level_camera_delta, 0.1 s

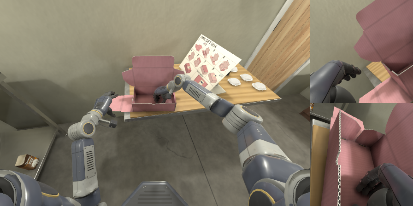R 34 576 518, 0 100 0, -87 0 49, 25, tips 15 27 124, 21 67 126, 4 67 125, -13 67 122, -27 69 109. L -222 490 414, 13 81 57, -6 58 -81, 96, tips 15 12 123, 21 -105 124, 4 -106 125, -13 -107 121, -27 -102 104. Base. Head 0 49. Camera 1366, 0 75 66, 100 0 0

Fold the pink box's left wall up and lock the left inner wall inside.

R500511500500500500500t499502500i500502500m500500500l500500500 L472526491514503501500t500500500i501499499m500500500r500501500l499497498 B500500500
